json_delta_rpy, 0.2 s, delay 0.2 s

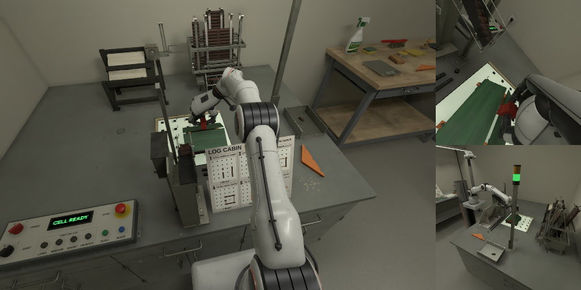R 817 50 942, 20 -1 -98, 1 100 0, 10, tips 25 44 155, 25 86 156, 9 64 89, -14 60 79, -31 60 72. Base. Head -12 47. Camera 21 140 1642, 67 -14 -73, -21 -98 0

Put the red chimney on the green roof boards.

{"arm": {"position": {"x": 0.3, "y": -0.6, "z": -8.0}, "grip": 0.00}}
